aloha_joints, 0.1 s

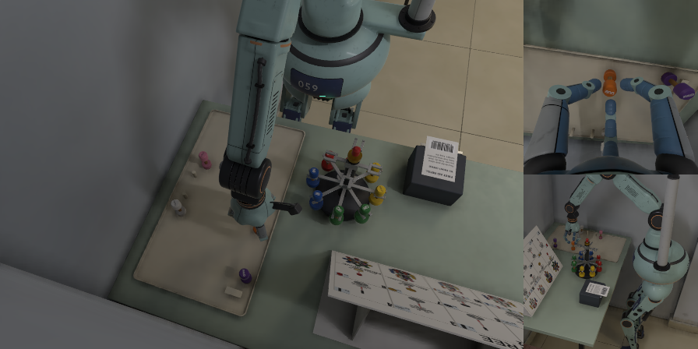R joints 3 44 99 0 32 19, 512 -29 853, 0 -1 -100, 93 -37 0, 33, tips 0 -24 147, 22 12 146, -21 12 147. Torso joints 313. Base. Camera 770 129 1677, -41 -20 -89, -32 95 -7
[0.052, 0.773, 1.723, -0.004, 0.563, 0.330, 0.23, 0.000, -0.024, 0.147, 0.022, 0.012, 0.146, -0.021, 0.012, 0.147, 0.313, 0.000, 0.000, 0.000]

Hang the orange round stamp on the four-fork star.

[0.054, 0.782, 1.725, -0.003, 0.550, 0.328, 0.23, 0.000, -0.024, 0.147, 0.022, 0.012, 0.146, -0.021, 0.012, 0.146, 0.313, 0.000, 0.000, 0.000]
